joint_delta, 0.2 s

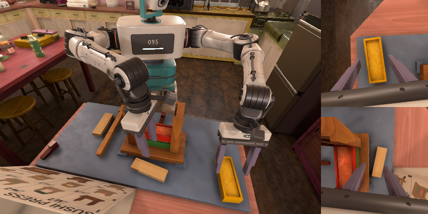R joints 106 7 -104 49 113 -85 -24, 604 -49 145, 5 12 -99, 90 -44 0, 54. L joints 102 23 -109 53 103 -70 16, 684 216 84, 27 -5 -96, -20 -98 0, 82. Torso joints 256. Base. Camera 906 -54 582, -74 9 -67, 11 99 2

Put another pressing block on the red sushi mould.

R454484488463477538497500 B500500500
